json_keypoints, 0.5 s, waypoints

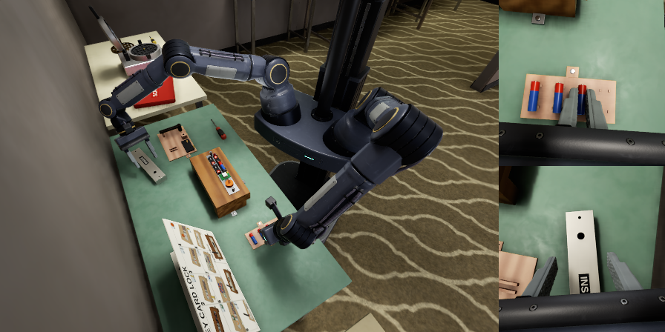R 533 -463 59, 8 51 -85, 99 -15 0, 66. L 468 83 21, -21 -47 -86, -91 41 0, 10. Base. Camera 805 262 783, -51 -40 -76, -60 80 -1
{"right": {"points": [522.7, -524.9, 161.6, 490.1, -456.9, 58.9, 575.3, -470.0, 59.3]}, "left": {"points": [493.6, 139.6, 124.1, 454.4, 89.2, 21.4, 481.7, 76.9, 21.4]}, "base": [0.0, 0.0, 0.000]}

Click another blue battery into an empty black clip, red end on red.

{"right": {"points": [522.1, -524.9, 161.8, 489.9, -456.3, 59.3, 574.9, -470.4, 59.3]}, "left": {"points": [490.1, 130.9, 155.8, 456.4, 78.9, 52.5, 474.7, 70.9, 52.5]}, "base": [0.1, 0.3, 0.000]}
